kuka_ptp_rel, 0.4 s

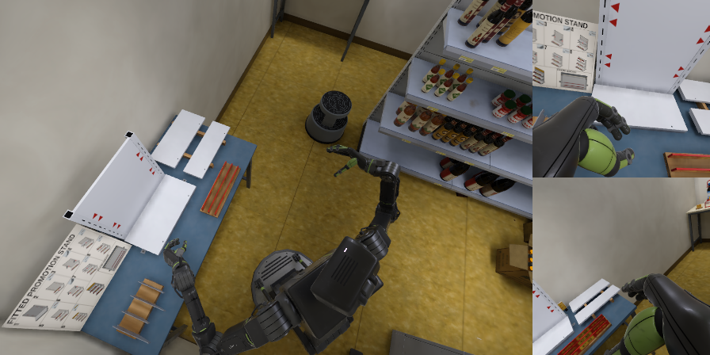R joints 10 53 42 130 85 -83 68, 388 -318 492, 37 79 -50, 92 -38 7, 96, tips 15 -12 123, 21 106 124, 4 106 125, -13 107 122, -28 104 102. L joints -2 48 16 117 42 -70 81, 483 396 259, 48 -52 -70, -61 -78 15, 19, tips 15 -30 125, 24 -64 125, 6 -63 125, -10 -40 66, -21 -39 60. Torso joints 448. Base. Camera 182 240 1394, 30 -28 -91, -54 -84 8

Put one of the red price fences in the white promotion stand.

R: PTP_REL {A1 -0.03, A2 -0.03, A3 0.09, A4 0.01, A5 0.04, A6 -0.05, A7 -0.03}
L: PTP_REL {A1 -0.04, A2 0.00, A3 0.04, A4 0.07, A5 -0.01, A6 -0.03, A7 0.03}
L: GRIP(18.3)
SET_base({forward 44.6, left -13.5, turn_left -12.08})
